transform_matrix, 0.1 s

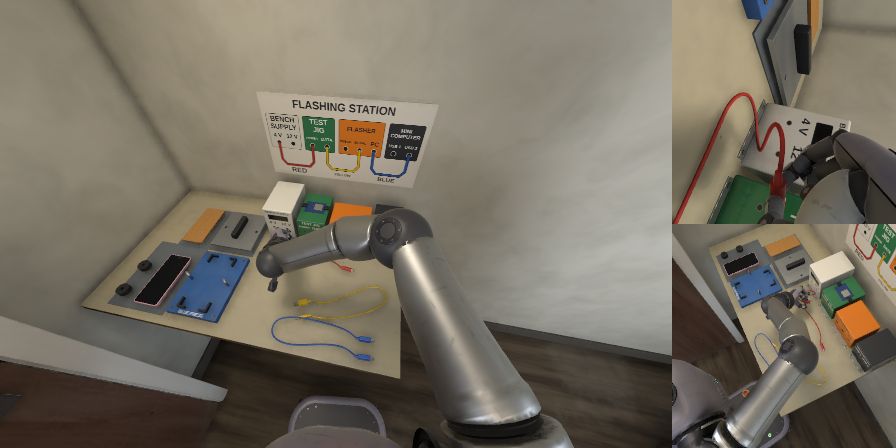R 544 159 70, 56 -45 -70, 65 76 3, 3, tips 15 27 90, 16 47 92, 5 38 52, -8 36 47. Base. Camera 130 4 624, 67 4 -75, 5 -100 0
matrix: -0.514 0.653 0.556 0.544 0.476 0.757 -0.448 0.159 -0.714 0.034 -0.700 0.070; gripper: 0.003; thumb: 0.015 0.027 0.090; index: 0.016 0.047 0.092; middle: 0.005 0.038 0.052; ring: -0.008 0.036 0.047
base: 0.000 0.000 0.000

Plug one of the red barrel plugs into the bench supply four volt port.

matrix: -0.644 0.364 0.673 0.562 0.278 0.931 -0.237 0.222 -0.713 0.034 -0.700 0.078; gripper: 0.000; thumb: 0.018 0.046 0.078; index: 0.020 0.029 0.079
